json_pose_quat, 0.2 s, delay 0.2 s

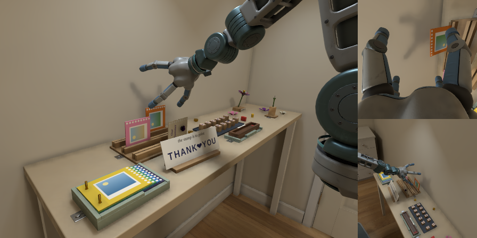R 741 -175 1010, 85 -19 -49, -13 83 -54, 160, tips 0 -94 157, 93 0 158, 0 94 157, -93 0 157. Base. Camera 330 420 1106, 48 -83 -29, -86 -51 4
{"arm": {"position": [0.741, -0.175, 1.010], "rotation": [0.455, -0.195, 0.841, -0.217], "gripper": 0.160, "thumb": [0.000, -0.094, 0.157], "index": [0.093, 0.000, 0.158], "middle": [0.000, 0.094, 0.157], "ring": [-0.093, 0.000, 0.157]}, "base": [0.000, 0.000, 0.000]}

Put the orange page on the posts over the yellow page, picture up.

{"arm": {"position": [0.762, -0.193, 0.993], "rotation": [0.475, -0.234, 0.808, -0.259], "thumb": [0.000, -0.093, 0.158], "ring": [-0.094, 0.000, 0.158]}}
